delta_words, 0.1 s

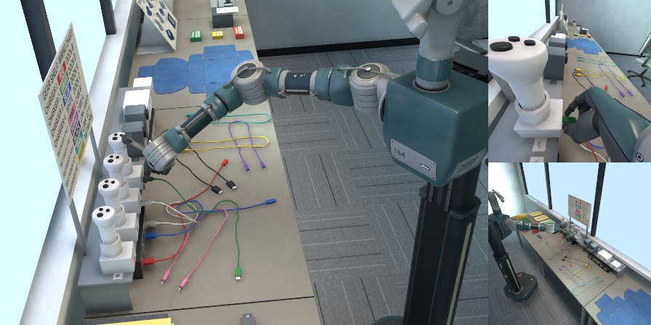R -346 1025 1428, -47 88 12, 25 1 97, 3, tips 13 35 123, 19 62 126, 6 45 63, -10 43 56, -22 42 51. Base. Camera 1168, -3 57 82, 100 5 0

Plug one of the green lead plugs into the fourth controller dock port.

R right 22 up 18 away 1 ccw 2 open 6t501493501i499505500m500499504r500499502l500499501
